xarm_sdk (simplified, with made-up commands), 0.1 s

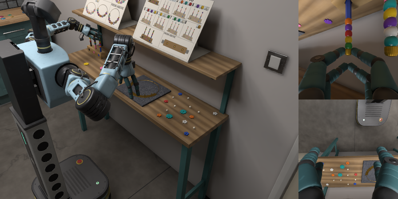R 252 -349 1072, 0 0 -100, 0 100 0, 112, tips 19 -66 131, 19 66 131, -19 66 131, -19 -66 131. L 627 475 972, 72 -51 -47, 58 82 -1, 8, tips 18 12 131, 19 -12 131, -19 -7 128, -19 5 128. Base. Camera -314 -1143 1706, 54 61 -58, 75 -66 1
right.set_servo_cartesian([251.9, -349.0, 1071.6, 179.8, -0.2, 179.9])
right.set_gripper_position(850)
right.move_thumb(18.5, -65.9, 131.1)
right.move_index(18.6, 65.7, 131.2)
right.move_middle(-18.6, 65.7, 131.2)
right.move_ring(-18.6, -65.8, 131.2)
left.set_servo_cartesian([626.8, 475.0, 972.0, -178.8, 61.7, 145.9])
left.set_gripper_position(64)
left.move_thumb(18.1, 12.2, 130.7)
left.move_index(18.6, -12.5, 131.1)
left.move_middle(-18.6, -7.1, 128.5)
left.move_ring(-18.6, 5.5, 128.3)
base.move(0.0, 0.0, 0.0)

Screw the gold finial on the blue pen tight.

right.set_servo_cartesian([250.4, -349.6, 1071.7, 179.8, -0.2, 179.9])
right.move_ring(-18.6, -65.7, 131.2)
left.set_servo_cartesian([625.4, 474.3, 973.7, -179.7, 62.0, 144.7])
left.set_gripper_position(93)
left.move_thumb(18.1, 15.3, 130.7)
left.move_index(18.6, -15.0, 131.2)
left.move_middle(-18.6, -10.1, 128.5)
left.move_ring(-18.6, 8.5, 128.4)
base.move(0.0, 0.2, 0.0)
